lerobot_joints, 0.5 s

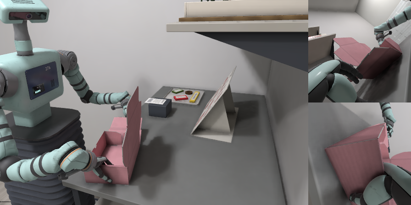R joints 23 18 8 97 92 -109 -62, 503 -225 23, 50 5 -86, -12 99 -1, 4, tips 12 28 104, 20 44 105, 4 45 105. L joints 0 28 -3 109 112 -59 -52, 416 173 38, 37 -58 -73, -39 61 -68, 48, tips 13 -9 104, 18 -70 105, 4 -69 105. Torso joints 277. Base. Camera 842 -782 578, -26 88 -39, 96 27 -3
{"right_j1.pos": 23.3, "right_j2.pos": 18.3, "right_j3.pos": 7.9, "right_j4.pos": 96.8, "right_j5.pos": 91.6, "right_j6.pos": -108.9, "right_j7.pos": -61.6, "right_grip.pos": 5, "right_thumb_x.pos": 12.1, "right_thumb_y.pos": 28.4, "right_thumb_z.pos": 103.8, "right_index_x.pos": 19.6, "right_index_y.pos": 44.4, "right_index_z.pos": 105.2, "right_middle_x.pos": 3.5, "right_middle_y.pos": 45.5, "right_middle_z.pos": 105.1, "left_j1.pos": -0.3, "left_j2.pos": 28.2, "left_j3.pos": -2.6, "left_j4.pos": 109.1, "left_j5.pos": 111.7, "left_j6.pos": -58.5, "left_j7.pos": -52.1, "left_grip.pos": 60, "left_thumb_x.pos": 13.0, "left_thumb_y.pos": -8.8, "left_thumb_z.pos": 104.5, "left_index_x.pos": 18.0, "left_index_y.pos": -69.7, "left_index_z.pos": 105.3, "left_middle_x.pos": 3.6, "left_middle_y.pos": -69.3, "left_middle_z.pos": 105.3, "t1.pos": 276.6, "forward.pos": 0.0, "left.pos": 0.0, "turn_left.pos": 0.0}

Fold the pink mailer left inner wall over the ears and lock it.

{"right_j1.pos": 23.1, "right_j2.pos": 17.9, "right_j3.pos": 8.3, "right_j4.pos": 96.1, "right_j5.pos": 91.2, "right_j6.pos": -108.4, "right_j7.pos": -63.1, "right_grip.pos": 0, "right_thumb_x.pos": 14.6, "right_thumb_y.pos": 52.2, "right_thumb_z.pos": 93.8, "right_index_x.pos": 17.0, "right_index_y.pos": 32.6, "right_index_z.pos": 100.0, "right_middle_x.pos": 3.8, "right_middle_y.pos": 39.1, "right_middle_z.pos": 102.8, "left_j1.pos": 3.8, "left_j2.pos": 23.9, "left_j3.pos": -5.4, "left_j4.pos": 109.7, "left_j5.pos": 113.4, "left_j6.pos": -57.4, "left_j7.pos": -53.5, "left_grip.pos": 60, "left_thumb_x.pos": 12.9, "left_thumb_y.pos": -9.1, "left_thumb_z.pos": 104.4, "left_index_x.pos": 17.9, "left_index_y.pos": -69.7, "left_index_z.pos": 105.3, "left_middle_x.pos": 3.6, "left_middle_y.pos": -69.5, "left_middle_z.pos": 105.4, "t1.pos": 276.3, "forward.pos": -0.1, "left.pos": 0.1, "turn_left.pos": 0.0}
